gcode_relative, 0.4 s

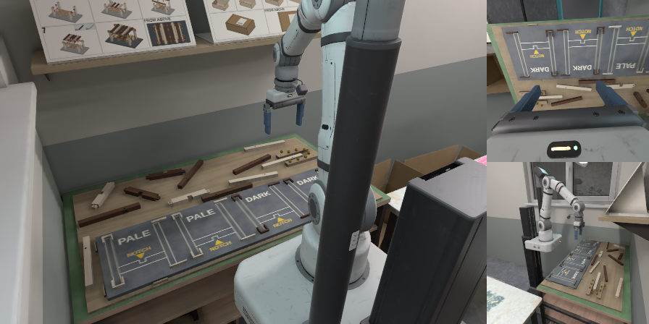R 473 -150 298, 0 0 -100, 0 100 0, 110. Base. Camera -318 438 751, 75 -42 -51, -49 -87 -1

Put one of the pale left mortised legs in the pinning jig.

M100 (base) 4.1 -1.0 1.2
